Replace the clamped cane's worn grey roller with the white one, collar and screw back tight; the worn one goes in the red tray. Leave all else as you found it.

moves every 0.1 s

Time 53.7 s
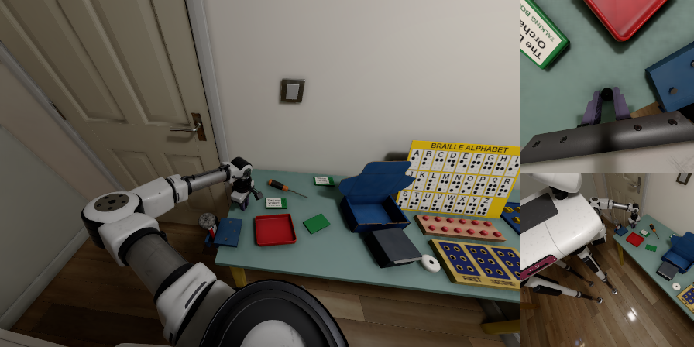C544 R480661365500600500457500410021e428577299

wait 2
R500504500500500500540
R500503500500500500540
R500503500500500500540
R500503500500500500540
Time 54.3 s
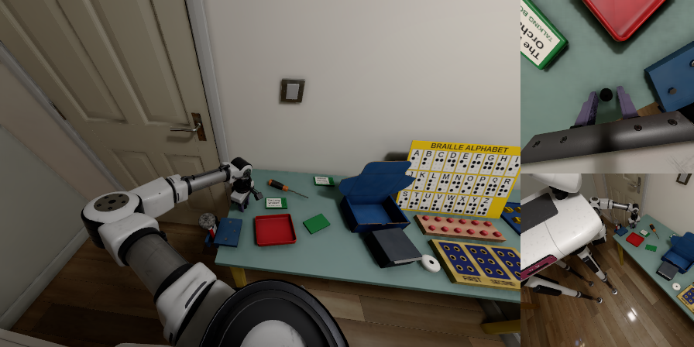C544 R480661365500600500457500410041e428577299

R501502501501500499534
hold
hold
R501502501
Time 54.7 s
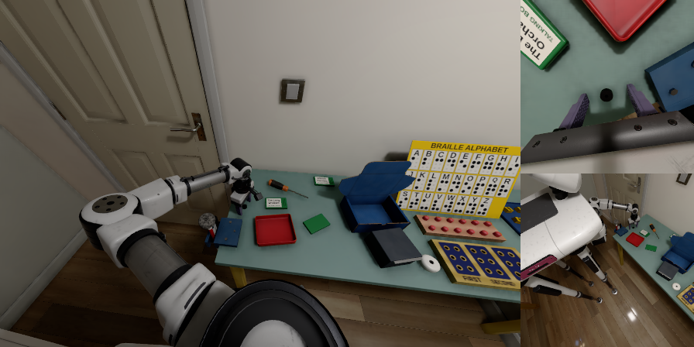C544 R480661365500600501457501410069e427578298

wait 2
R500502501499500500500
hold
R500499501
R500494501
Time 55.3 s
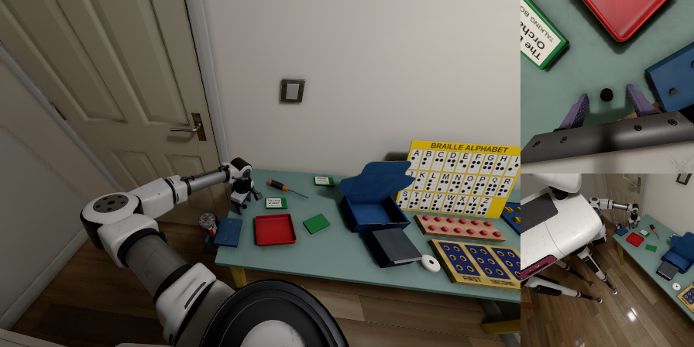C544 R480661365500600500457501410069e427578298

R500482501500502500500
R500468500500506500500
R499456500500510500500e500475497
R499450500500513500500e499471494
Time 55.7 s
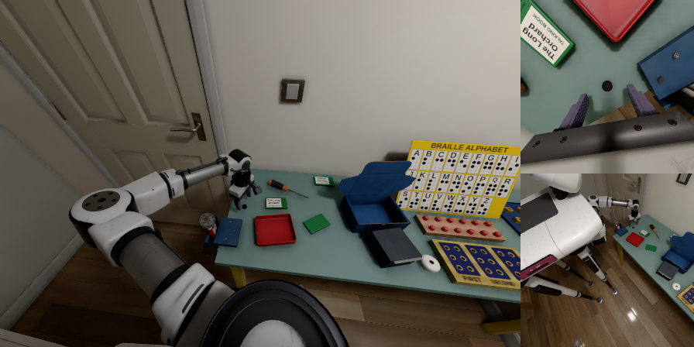C544 R480650365500600500451500413069e427572297

R496447496500515500500e497471489
R491447490500516500500e494473482
R484454481499516500500
R476465471499516500500
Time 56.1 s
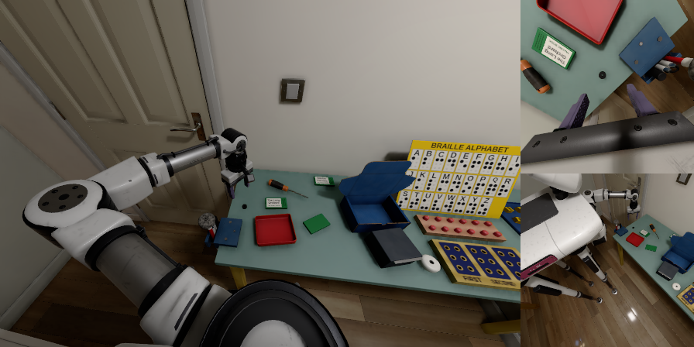C544 R477629361500600500433500426069e425560290

R470478463500516500500
R467489459500516500500
R467496457500516500500e484500446
R466500458500516499500e487502444
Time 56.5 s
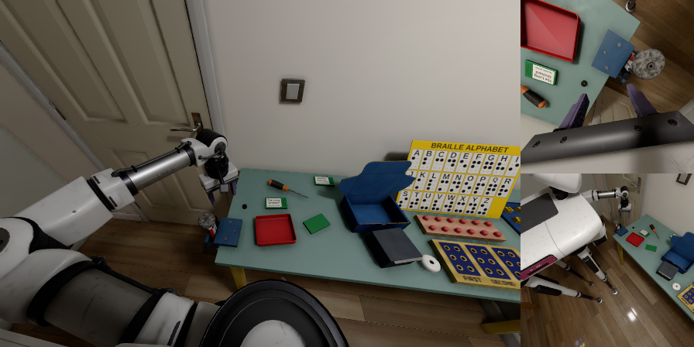C544 R464623344500600501417500444069e417559269

R468503461499515499500
R473507466499513500500
R482514476500511500500
R490522487500509500500
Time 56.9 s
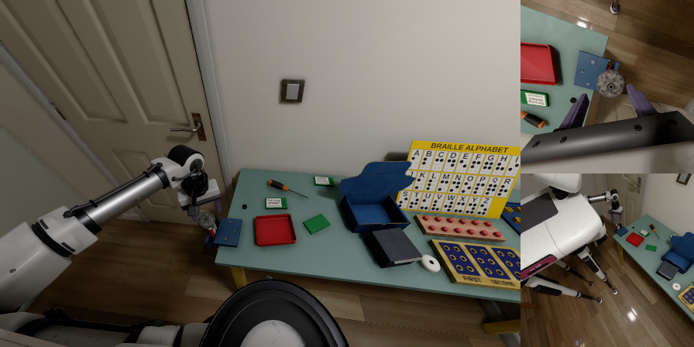C544 R454626330500600500408501461069e414563250

R496523495500507500500
R500517499
R501509500
R500504500e501498503
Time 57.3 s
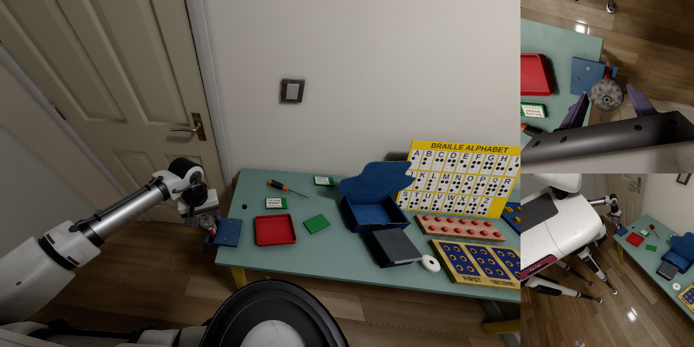C544 R453633329501600500406501466069e413567249

hold
R500500500
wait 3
R500500500500500500479
hold
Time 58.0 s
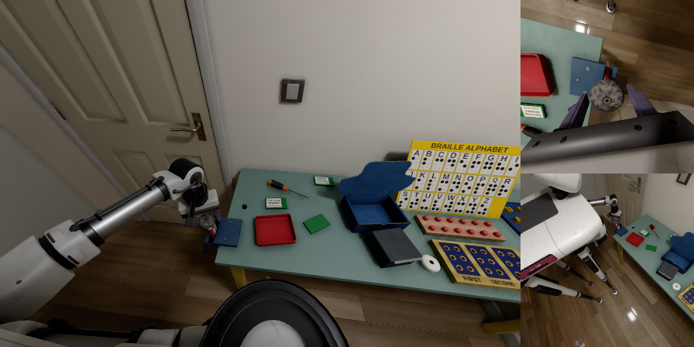C544 R453633329500600500406501466069e414566249

hold
hold
hold
hold
R500497500
